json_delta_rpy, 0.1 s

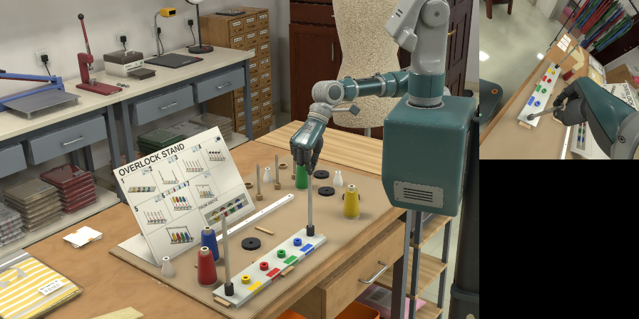R 376 -148 244, 0 0 -100, 25 97 1, 0, tips 11 36 124, 20 53 125, 7 45 70, -10 41 62, -21 40 56. Base. Camera -174 1250 941, 44 -80 -40, -89 -46 -6

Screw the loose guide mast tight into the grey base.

{"arm": {"thumb": {"thumb_x": 0.1, "thumb_y": -10.9, "thumb_z": 2.8}, "index": {"index_x": -2.0, "index_y": 10.1, "index_z": 3.0}}}
